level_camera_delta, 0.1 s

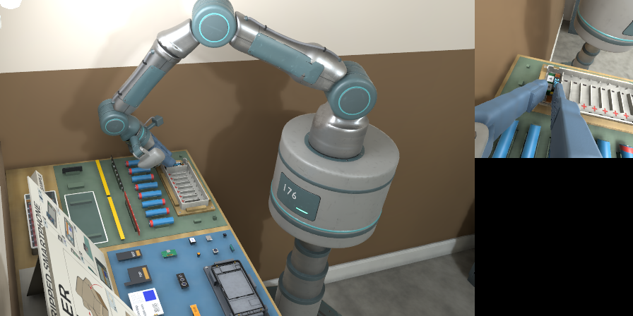R -90 917 1323, 61 73 32, 37 10 -92, 13. Base. Camera 958, 7 55 83, 99 -13 0

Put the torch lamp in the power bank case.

R500496501500500500503 B500500500
